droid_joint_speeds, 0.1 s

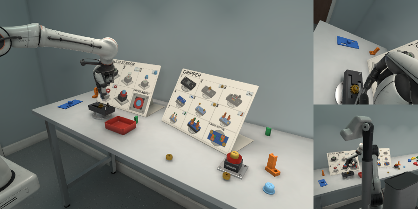R joints 21 15 89 15 84 -113, 621 -67 138, 1 1 -100, 56 83 2, 4, tips 25 47 156, 26 81 157, 9 64 89, -15 61 80, -31 60 72. Torso joints 339. Base. Camera -186 -874 521, 80 47 -37, 50 -87 -1

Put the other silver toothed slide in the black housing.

[-0.33, 0.33, -0.18, -0.10, 0.25, -0.56, 1.00, 0.000, 0.000, 0.000, 0.000, 0.000, 0.000, 0.000, 0.000, 0.000, 0.000, 0.000, 0.000, 0.000, 0.000, 0.000, 0.000, 0.000, 0.000, 0.00]
